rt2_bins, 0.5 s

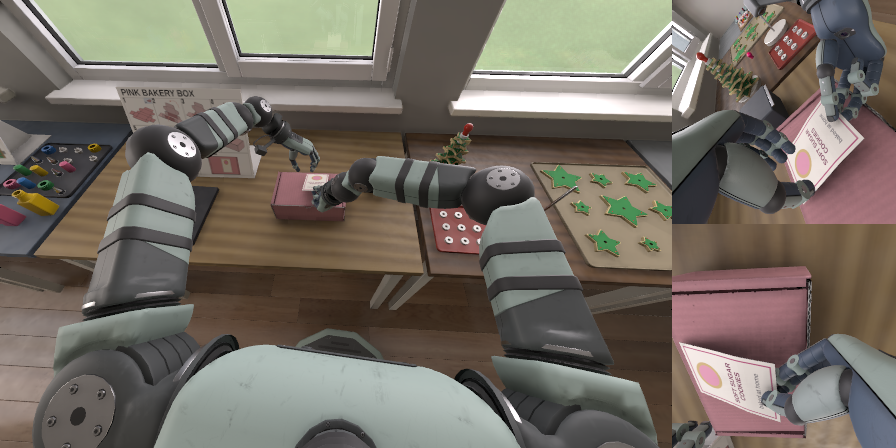R 567 128 122, 69 66 -29, -31 -9 -95, 0, tips 13 32 104, 21 41 105, 5 41 105, -8 35 49. L 626 171 155, -6 -2 -100, -18 98 0, 30, tips 13 -18 104, 18 -60 105, 4 -61 105, -11 -61 102. Base. Head 7 58. Camera 124 10 661, 52 7 -85, 12 -99 0

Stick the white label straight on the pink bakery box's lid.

0 125 128 124 126 175 128 255 128 128 128 128 128 128 128 128 128 128 128 128 126 111 116 130 129 128 159 128 128 128 128 128 128 128 128 128 128 128 128 128 128 128 128 128
